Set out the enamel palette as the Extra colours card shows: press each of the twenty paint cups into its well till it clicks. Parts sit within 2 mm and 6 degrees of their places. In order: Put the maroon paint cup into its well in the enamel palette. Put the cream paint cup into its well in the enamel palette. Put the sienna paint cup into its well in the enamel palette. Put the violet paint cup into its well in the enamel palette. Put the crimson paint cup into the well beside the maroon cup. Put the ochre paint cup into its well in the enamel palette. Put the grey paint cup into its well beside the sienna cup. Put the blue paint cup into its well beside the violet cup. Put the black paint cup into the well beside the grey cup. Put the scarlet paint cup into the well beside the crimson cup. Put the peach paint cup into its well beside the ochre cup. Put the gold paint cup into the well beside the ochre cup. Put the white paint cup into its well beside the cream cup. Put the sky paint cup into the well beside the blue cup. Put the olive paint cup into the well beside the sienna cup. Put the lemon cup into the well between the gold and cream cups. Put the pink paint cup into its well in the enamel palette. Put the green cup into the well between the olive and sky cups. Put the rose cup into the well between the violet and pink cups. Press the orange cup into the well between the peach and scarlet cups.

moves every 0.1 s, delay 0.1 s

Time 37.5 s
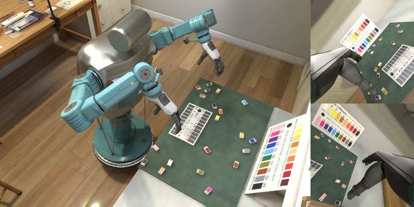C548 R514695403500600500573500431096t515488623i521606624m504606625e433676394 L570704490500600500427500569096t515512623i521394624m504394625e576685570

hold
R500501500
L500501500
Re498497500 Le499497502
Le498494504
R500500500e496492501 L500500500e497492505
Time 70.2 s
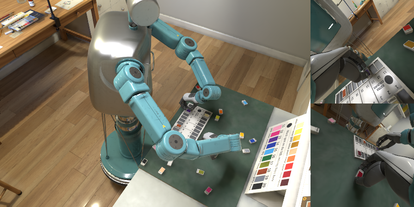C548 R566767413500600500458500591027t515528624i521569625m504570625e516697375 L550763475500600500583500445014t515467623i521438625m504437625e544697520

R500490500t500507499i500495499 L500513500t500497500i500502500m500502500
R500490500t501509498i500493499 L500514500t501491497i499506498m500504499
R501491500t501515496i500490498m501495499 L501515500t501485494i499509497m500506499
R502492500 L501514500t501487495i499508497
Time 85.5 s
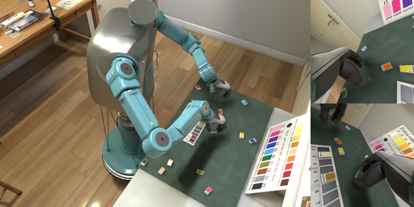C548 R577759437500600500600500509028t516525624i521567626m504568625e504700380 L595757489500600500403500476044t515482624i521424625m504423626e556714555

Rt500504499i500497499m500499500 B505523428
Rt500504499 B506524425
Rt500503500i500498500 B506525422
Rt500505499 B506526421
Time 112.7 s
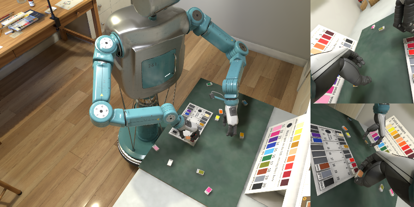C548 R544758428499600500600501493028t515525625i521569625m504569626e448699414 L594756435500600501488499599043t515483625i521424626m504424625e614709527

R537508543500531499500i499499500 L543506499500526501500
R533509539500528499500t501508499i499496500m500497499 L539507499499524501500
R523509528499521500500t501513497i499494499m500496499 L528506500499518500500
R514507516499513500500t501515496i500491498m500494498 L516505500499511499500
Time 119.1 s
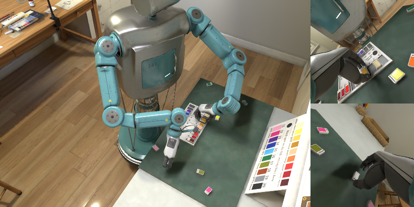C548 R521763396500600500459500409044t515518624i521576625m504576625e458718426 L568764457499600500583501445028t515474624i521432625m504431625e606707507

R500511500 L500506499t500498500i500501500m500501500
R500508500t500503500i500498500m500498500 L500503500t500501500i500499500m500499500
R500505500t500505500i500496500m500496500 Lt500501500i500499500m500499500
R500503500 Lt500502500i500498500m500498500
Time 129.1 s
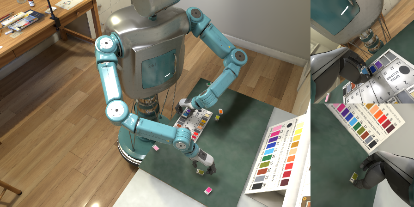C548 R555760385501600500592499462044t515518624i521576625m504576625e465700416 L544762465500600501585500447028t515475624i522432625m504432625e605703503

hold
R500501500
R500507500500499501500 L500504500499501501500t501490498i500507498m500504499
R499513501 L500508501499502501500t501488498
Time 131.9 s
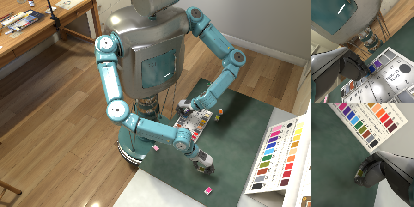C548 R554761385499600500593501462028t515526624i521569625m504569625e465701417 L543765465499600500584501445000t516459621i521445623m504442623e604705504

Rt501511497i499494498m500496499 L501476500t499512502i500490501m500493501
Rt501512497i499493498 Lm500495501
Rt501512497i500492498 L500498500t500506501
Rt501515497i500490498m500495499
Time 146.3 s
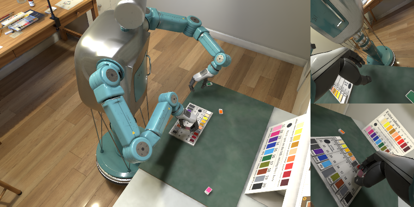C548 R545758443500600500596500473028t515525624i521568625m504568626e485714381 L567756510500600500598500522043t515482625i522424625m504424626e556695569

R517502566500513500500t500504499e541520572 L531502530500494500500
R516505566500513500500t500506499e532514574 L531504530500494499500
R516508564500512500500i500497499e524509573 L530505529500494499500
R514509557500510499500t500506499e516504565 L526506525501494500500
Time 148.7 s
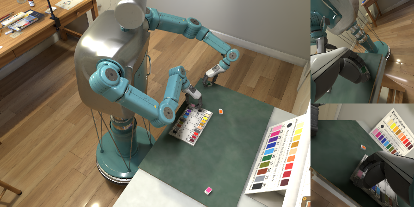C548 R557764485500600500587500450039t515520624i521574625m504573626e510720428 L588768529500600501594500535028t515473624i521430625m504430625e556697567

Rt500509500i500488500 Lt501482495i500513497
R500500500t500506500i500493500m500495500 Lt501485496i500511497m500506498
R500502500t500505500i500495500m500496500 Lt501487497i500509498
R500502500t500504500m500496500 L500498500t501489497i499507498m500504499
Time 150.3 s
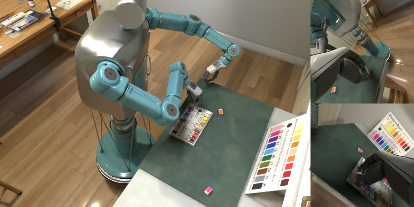C548 R556758485500600500587500450013t515535623i521561625m504564625e514715427 L588760529500600501594500535028t515473624i521430625m504430625e556694570

hold
Rt500498500i500501500
Rt500497500i500502500m500502500
R501502500500501500500t500492500i500508500m500508500
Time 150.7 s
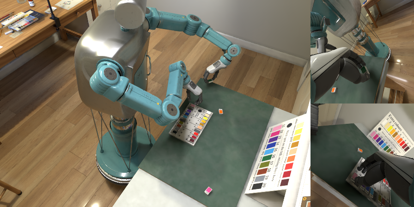C548 R556758485500600500587500450024t515528625i521567625m504566625e515714427 L588760529500600501594500535028t515473624i521431625m504430625e556694571

R501504500500502500500t500490500i500510500m500510500
R500505501500503500500i500508500
R499505501
R499503500500501501500
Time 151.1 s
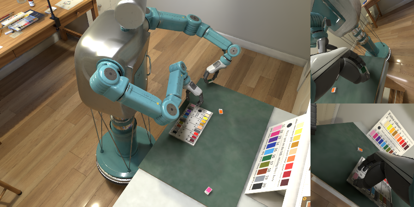C548 R557759485500600500585500447043t515518625i521576625m504576625e514715428 L588760529500600501594500535028t515473624i521431625m504430625e556694571

hold
hold
R500502500500500499500t500504500i500499500m500498500
R500504500t500509500i500493500m500492500
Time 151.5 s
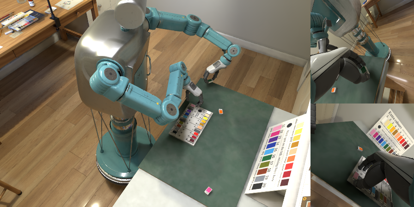C548 R556760485499600500585501447044t515517625i521576625m504577625e514715428 L588760529500600501594500535028t515473624i521431625m504430625e556694571

R500505499t500514500i500488500m500488500
R500504499i500488500m500488500
R500503500t500505500i500495500m500494500
R500503500i500498500
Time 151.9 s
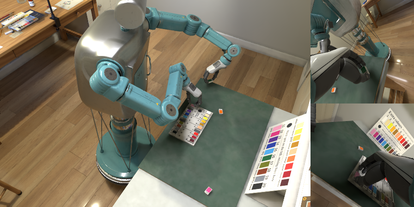C548 R556762485500600500585500447019t515530625i521565625m504565626e513716428 L588760529500600501594500535028t515473624i521431625m504430625e556694571

Rt501508498i500494499m500497499
R500502500t500501500i500498500m500498500
R500502500t501507498i500496499m500497499
R500503500t500497500i500501500m500500501
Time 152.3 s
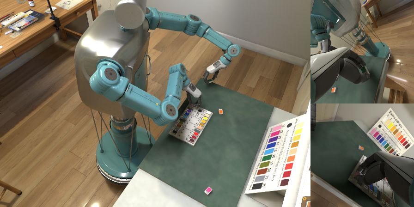C548 R556762485500600500585500447013t515534624i521561625m504562625e513716428 L588760529500600501594500535028t515473624i521431625m504430625e556694571

R500508500t500498500m500501500
R500513500i500501501m500501500 Lt501492498
R500515500
R499519500i500501500
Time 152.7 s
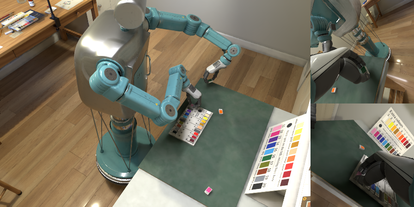C548 R557764485501600500585499447013t515533624i521561625m504561625e513717428 L588760529500600501594500535028t515473624i521431625m504430625e556694571

R499520500t501504499i500498499m500499500
R499516499499500502500t501507499i500497499m500498500 Lt501490498
R502501500500500500500t501504500i500498500m500499500
Rt501500501i501501501m500501501
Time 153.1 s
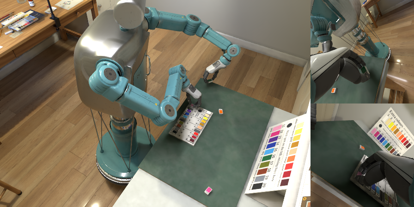C548 R557764485501600501585500447012t514534623i520561624m504561624e512717429 L587760529500600501594500535028t515473624i521431625m504431625e556694570

Rt501497501i501503501m500503501
Rt501495501
Rt501494501i500502500
R500500495499499501500t501489501i500505500m500506500 L499499498500498500500t501491498m500503499
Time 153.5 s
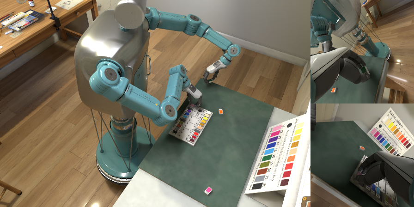C548 R557764485502600501585499447013t515534624i521562625m504562625e512718429 L588760529500600501594500535028t515473624i521431625m504431625e556694571

R500497487499496502500t501482501i500511500m500513500 L495497493499493500500t500492498i500505499
R500493471499491501500t500478500i500513500m500515500 L489494484499485500500
R502490453499485501500t500488500m500509500e494487442 L482493473500475500500
R502489439500481501500t500497500e487480426 L477494464500468500500
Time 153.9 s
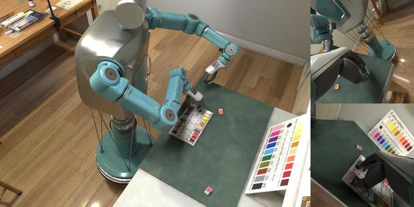C548 R557762477500600500589500455044t516516624i521573625m504575625e512717422 L585758524500600500587500549028t515474624i521431625m504431625e555694574

R502490433500479500500t500503500e477476422 L474495461500465500500
R502492431500479500500e468473425 L473496461500464500500t501490498i500506499
R503493431500479500500e461470432 L473497461499464500500
R503494432500479500500e457468441 L474499461499464500500
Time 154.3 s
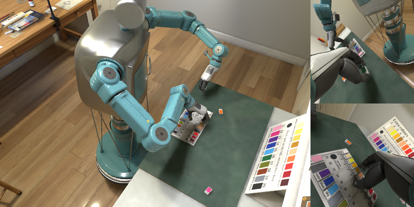C548 R558759449500600499599500483045t516516624i521576625m504577625e503707391 L574756508501600502552498585028t515473624i521431625m504431625e551695583

R502495433500479500500 L474500461499465500500t501491498
R502496435500479501500 L474501462499466500500t501492499i499505499
R502498437500480501500 L474501463499467500500t501493499e499514491
R502499438500481500500 L475502464499468500500i499504499
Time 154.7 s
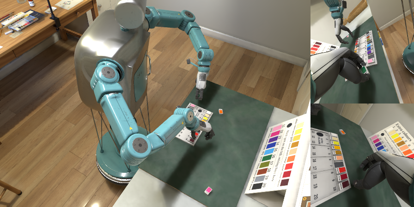C548 R558757424500600499599500511045t516517624i521576625m504577625e484694370 L564756495500600502511498599028t515473624i521431625m504430625e549696585

R502499441500482500500 L477502465499469500500t500495499i500503499m500502499
R502500444500482500500e487480491 L479503466499470499500t500496499i500502499
R503501446500483500500 L480504468499471499500
R503501446500483500500 L480504469499472500500t500495499
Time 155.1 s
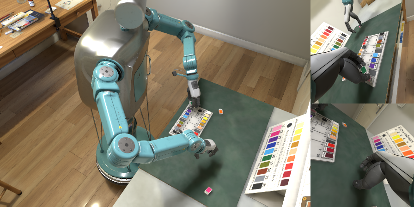C548 R559757396500600499592501539045t516517624i521576625m504577625e474685363 L553758479500600501462499593029t515474625i521430625m504431625e548707576

R502502446500483500500 L480505469499472500500t500491498i500505499
R502504443500481500500 L478508466500469499500t501487497i500508499m501504499
R502506443500481500500 L478509466501469499500t501486497
R502507457500485500500 L482508474500476500500i500508498
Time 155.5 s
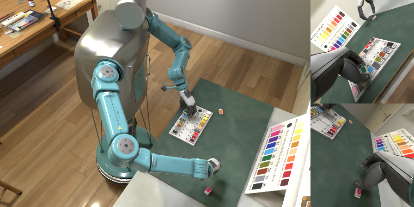C548 R559758373500600499579501561045t516517624i521576625m504577625e474686364 L544760465500600500427500568028t515473624i521431625m504430625e544721557

R501506473500491500500 L489507485500485500500t501489497e489510472
R500503488 L495504494t500491498i500506498m500504499
R500501496499499500500 Lt500493498i500504499m500503499
Lt500494498
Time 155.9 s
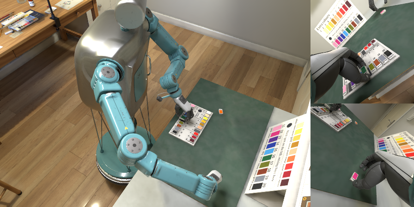C548 R559759363500600500572500570045t516517624i521576625m504577625e481690367 L540762459500600500415500553028t515473624i521431625m505430625e538726543

Lt501493498
L500501500t501490498i499506499
R500505500 L501503500t502485496i499509498m500505498
R501511501 L502507499500500499500t502482495i499511497m500506498
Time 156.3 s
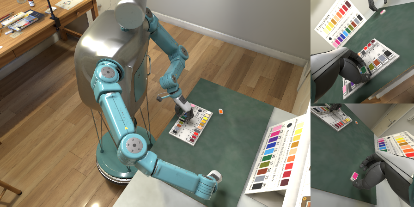C548 R559760363500600499572500570045t516517624i521576625m504577625e481690367 L540762459500600500416500554028t515473624i521431625m505430625e538726543

R501515501501499501500 L502510499
R501515500 L501509500t501484496i500510498m500505499
R500512500500500500500 L500507500t501493498i500505499m500502499
R500509500 L499504500t500501500i500499500m500499500
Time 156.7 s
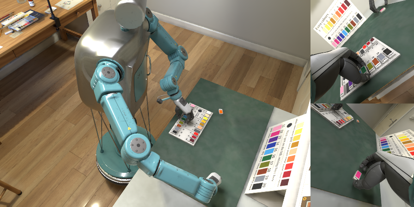C548 R560766363499600500571500570045t516517624i521576625m504577625e484693369 L540766459501600500415501553027t515473624i521431625m505431625e537727543

R500506500t499505500i500495500m500495500
R501504500 Lt500501500i500498500m500498500
R500502500m500495500 Lt500502500i500498500m500498500
Rt500504500i500496500m500495500 Lt500503500i500496500m500496500
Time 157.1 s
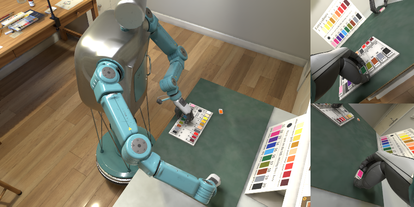C548 R560768363500600500571500570037t515521624i521572625m504573625e485695370 L540766459501600500416501554031t515475624i521429625m504429625e537727544

Rt500504500i500496500m500496500 L501495500t500504500i500497500m500498500
Rt500504500 L500487500t500501500i500499500
Rt500505499i500497499 L500486499t500496500i500506500m500506500
Rt502517495i499490497m500495498 Lt500492500i500511500m500511500
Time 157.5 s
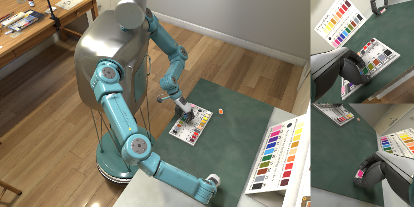C548 R560768363500600500571500570030t515524624i521569625m504569625e485695370 L540763459501600500416501554036t515478624i521427625m504427625e537727543

Rt503528491i499483495m500491497 L501499499t500496500i500511500
Rt502525492 L501502500t500497500i500504500m500504500
R500499500m501490497 L500502500t500497500i500503500m500503500
R500497500t502522493i500485495m501491497 L500502500
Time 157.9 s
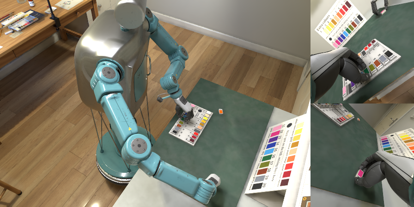C548 R560768363500600500571500570026t515526624i521568625m504568625e485695370 L541763459501600500416501554021t515472624i521437625m504436625e538727543

R500494500t502519495i500488497m501493498 L500505500t500496500
R500491500t501515496i500490497m500495498 L500510500t501492498i500506498m500502499
R500490500t501513497i500492498m500496499 L500513501t500499500i500500501m500500501
R500490500t501510498i500494499 L499516501t501493498i500503499m500501500
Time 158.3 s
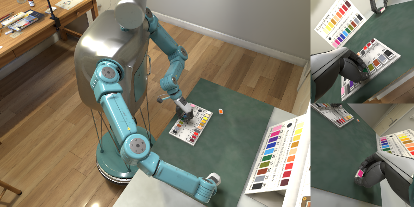C548 R560765363500600500571500570027t515526624i521567625m504568625e484693369 L541764459501600499416501554015t515470624i521439625m504439624e537727543

R501491500t501508498i500495499m500496499 L499517501t502486496i500507498m500503500
R502492499t501507498m500497499 Lt502479494i499511496m500504499
R502494499i499496499 L499504502t502482495i500509497m500503500e502498500
R501496499t500507499 L499484502502500501500t502491498i500502499m500498501e507493496
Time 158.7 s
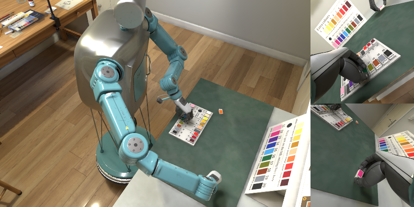C548 R560761363500600500571500570028t515525624i522568625m504568625e483692368 L540764458501600499415502553013t514469624i521439625m504442623e537727543

Rt500511498i499493499m500496499 L500476501t501502500i500497500m500492502e508492494
Rt501515496i500491497m500495498 L500482500t500511502i500492501m500491502
R500499500t501515496 L500495500t499511502
Rt501514497i500491498m500494499
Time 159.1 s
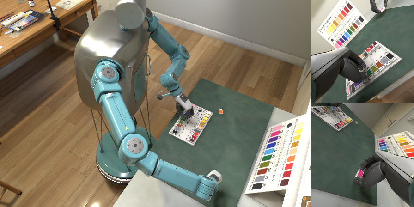C548 R560760363500600500571500570027t515525624i521567625m504568625e482691368 L540758459501600500415500553019t516469624i521436625m504435625e539725542

Rt501513497
R500499502t501515496i499490498m500494498 L501500500t500503500i500497500m500498500
R499497509500503500500t501514497i500491498 L504498501500502501500t500508500i500492500m500492500
R498495519500507500500t501510498i500493498m500496498 L510496503499505501500t500510500i500490500m500490500
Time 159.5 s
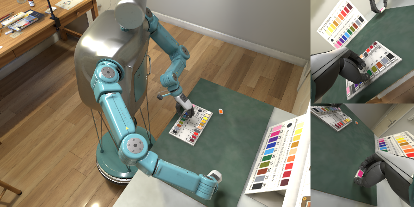C548 R560760364500600500572500570027t515525624i521567625m504567625e482691368 L541758459500600500416500554026t515473624i521433625m504433625e539725541

R497493537500512500500t500508499i500495499m500497499e478486488 L517495506499510500500
R496493551500517500500t500506499i500496499 L523496508500514500500
R496494556500518500500i500497500 L525497508500515500500m500499500
R496496554501517499500t500506499i500498500m500498500 L525498507500514500500
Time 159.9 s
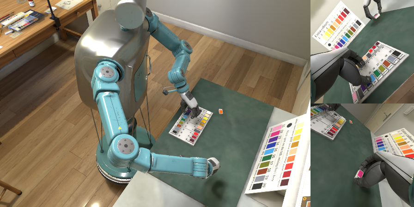C548 R559757380499600499584501554028t515524624i521567625m504567625e474686363 L548756461500600500425500566043t515482624i521424625m504423626e543721548

R496497552501517500500t500504499 L524498507500513500500
R495497552501517500500t500503499i500498499 L524499507500513500500
R496498554501517500500i500499499m500498499 L524500507500514500500
R496499558501519500500t500503500 L526500508500515501500
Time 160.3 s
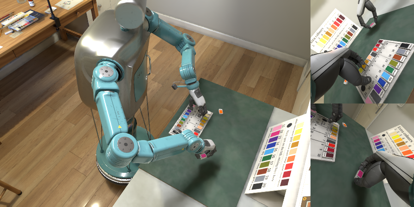C548 R557756402499600499594501533029t515524624i521568625m504568626e473683363 L558756464500600500440500580044t515483624i521424625m504423626e548716556

R497500562501521500500t500506499i500498499 L529500509499516501500
R497500564500522499500t501510498i500495499m500497499 L531501510499517500500
R497501565500522499500t501514497i499492499m501495499 L531502510500518500500
R496502565500522499500 L530502509500518500500
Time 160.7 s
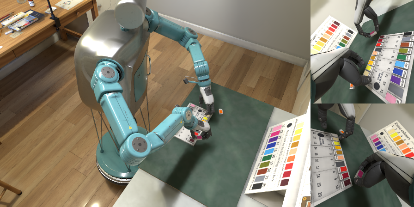C548 R556756428500600500600500504028t515525624i521568625m504568625e484692369 L571756467500600500461500592044t515483624i521424625m504423626e551709561

R495504565500522500500e546532552 L530503509500517500500
R495506566500522500500t501509498i500494498m500496498e544530562 L530503509499517500500
R495507565500522500500t500507499i500496499m500497499e538528570 L530504509499517500500
R495508564500521500500t500505499i500497499e529525574 L530505508500517499500
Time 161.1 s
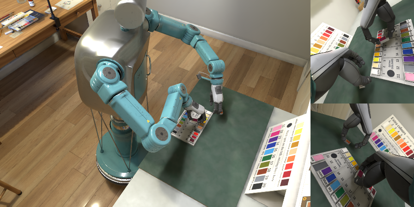C548 R555758456500600501596500473028t515525624i521567625m504567625e503706390 L583757471499600500485500599044t515483624i521424625m504423626e554704561

R495509561500520500500t500504499i500498499m500498499e520521574 L528506508500517499500
R496509547500515500500t500504499 L521506506500513500500
R497507530500510500500i500499500 L513505504500508500500
R499504514t501507499i500497500 L506503502500504499500
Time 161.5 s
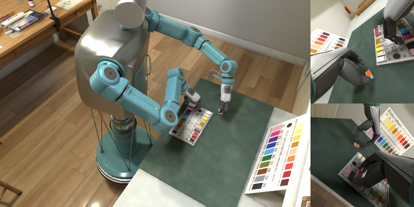C548 R553761478500600500586500449029t515524624i521568625m504568625e512715418 L594759474499600500505500600044t515483624i521424625m504423626e556702555

Rt501512498i500494499m500496499
Rt501514497i500491498m500495499
R500500499500500500500t501512497i500492498
Rt500509498i499494499m500496499
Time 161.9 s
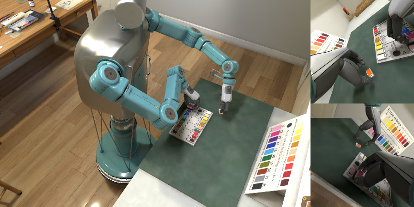C548 R553762480500600500585500447027t515525624i521568625m504568625e512716423 L595760474500600500508501600044t515483624i521424625m504423626e556702553

R501502500t500506499i499496499m500497499 L500503500
R501506500t500504499i500497499 L500508499501500500500
R501509499499500499500t500503499i500498499m500498499 L500513499
R500509499 L499514499
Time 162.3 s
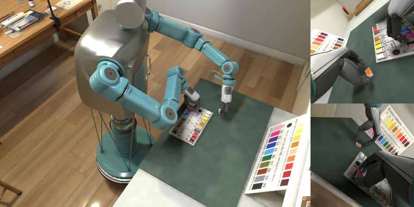C548 R553764480500600500585500447028t515524624i521568625m504568625e512716423 L595762474500600500508500600044t515483624i521424625m504423626e555703553

R500507500t500502500i500499500m500499500 L499513500
R500505500t500501500i500500501m500500501 L500509500
Rt500499500i500501500m500501500 L500506500t500495500i500505500m500505500
Rt500499500i500502500m500502500 L500504500
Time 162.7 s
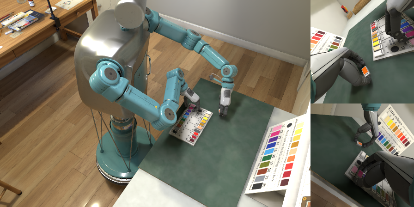C548 R554766480501600500585499447030t515523624i521568626m504568626e511717423 L595767474500600500507500600044t515483624i521424625m504424626e554705551

Rt500498500i500502500m500503500 L500503500m500505500
Rt500497500i500503500m500503500 Lt500496500i500504500m500505500
R500496500t500496500i500504500m500505500 Lt500497500i500504500
R500488500t500497500i500504500 Lt500499500i500501500m500501500
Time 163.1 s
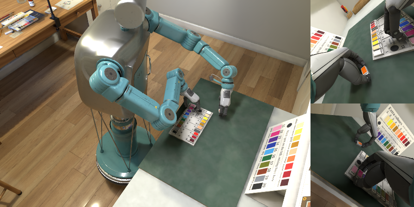C548 R553766480501600499585499447035t515521624i521571626m504571626e511718423 L595768474500600500508500600032t515477624i521430625m504430626e554706550

R500486501t500507500i500495500m500494500 Lt501492499i500505499m500503499
R500492501t500512500i500490500m500490500 Lt502479494i500513496m500507497
Rt500505499i500497499m500498499 Lt503469489i499520494m500511496
R500501500t501516496i499490497m500495498 Lt502474491i499517495
